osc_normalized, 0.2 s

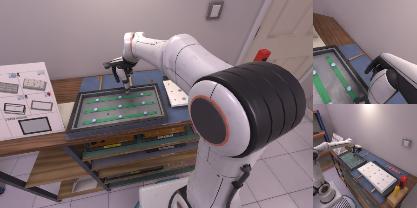R 628 203 81, 1 7 -100, 92 39 4, 59, tips 22 11 177, 21 122 178, 9 62 105, -14 57 94, -31 56 84. Base. Head -11 46. Camera 20 141 538, 68 -14 -72, -20 -98 0

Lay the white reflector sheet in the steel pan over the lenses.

[0.028, -0.192, -0.001, 0.018, 0.014, -0.213, 0.14, 0.000, 0.000, 0.000, 0.000, 0.000, 0.000, 0.000, 0.000, 0.000, 0.000, 0.000, 0.000, 0.000, 0.000, 0.000, 0.000, 0.000, 0.000, 0.000, 0.000]
